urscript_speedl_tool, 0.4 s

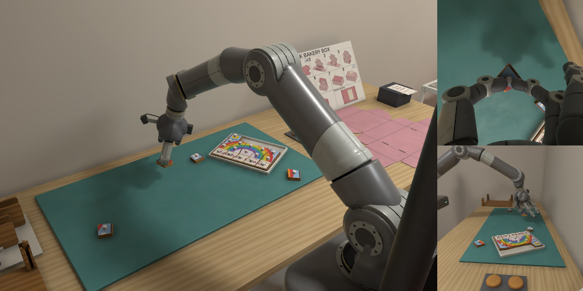R -179 714 1133, -25 96 10, 4 -9 100, 5, tips 0 -16 158, 30 102 173, 0 12 160, -30 107 171. Base. Camera 806, 0 51 86, 100 0 0

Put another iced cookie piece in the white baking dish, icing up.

speedl(in_tool([-0.197, 0.180, -0.034, -0.18, -0.07, 0.82]), a=5)
rq_move(255)
set_thumb([0.000, 0.000, 0.000])
set_index([0.000, 0.000, 0.000])
set_middle([0.000, 0.000, 0.000])
set_ring([0.000, 0.000, 0.000])
set_base([0.000, 0.000, 0.000])
